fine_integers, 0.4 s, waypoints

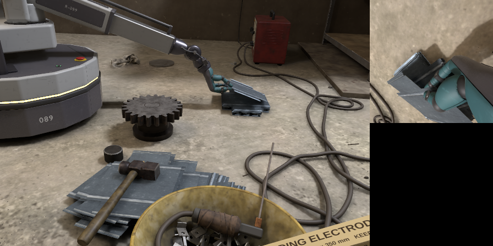R 768 -445 109, 81 -55 -20, -23 2 -97, 0, tips 15 41 121, 21 53 120, 2 53 122, -12 52 119, -28 50 106. Camera -172 -1395 558, 53 73 -43, 81 -58 2
76809,-44454,10852,-10912,17942,-15540,0,1501,4121,12144,2057,5266,12043,229,5292,12198,-1225,5232,11897,-2818,5016,10624

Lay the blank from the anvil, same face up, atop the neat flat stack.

76196,-44569,6974,-11839,19578,-14265,0,2187,7965,9464,1958,3155,11069,451,4271,11656,-1179,4950,11792,-2724,5024,10627
